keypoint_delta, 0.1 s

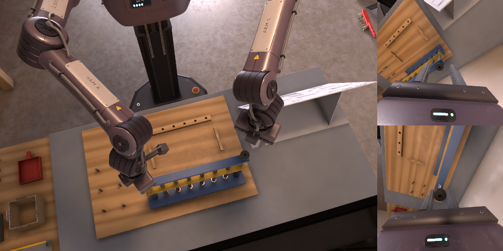R -165 904 210, 0 100 0, 60 0 -80, 29. L 156 869 319, 0 100 0, 89 0 -46, 50. Base. Camera 1216, -3 92 39, 100 3 0

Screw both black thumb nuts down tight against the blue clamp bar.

R500500500517501477482501523 L494513485506499526491499472 B500500500
